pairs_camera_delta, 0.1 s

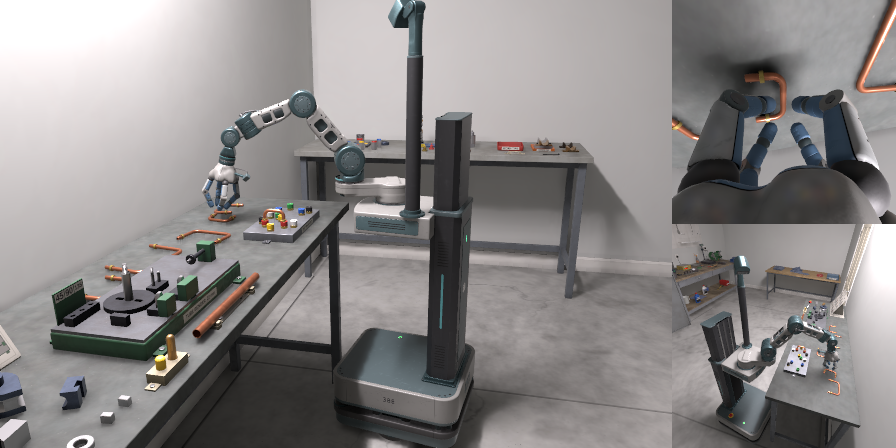R -443 -76 2108, -23 93 28, -92 -11 -39, 36, tips 0 -28 158, 27 0 158, 0 27 158, -27 0 158. Base. Camera 606, -2 -96 -29

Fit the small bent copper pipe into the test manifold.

position x=-6 y=+17 z=+3 rotation rx=+0.0 ry=+2.5 rz=-8.2 grip=+1 thumb thumb_x=+0 thumb_y=+1 thumb_z=+0 index index_x=+0 index_y=+0 index_z=+0 middle middle_x=+0 middle_y=+0 middle_z=+0 ring ring_x=+0 ring_y=+0 ring_z=+0 | base forward=+0 left=+0 turn_left=+0.0
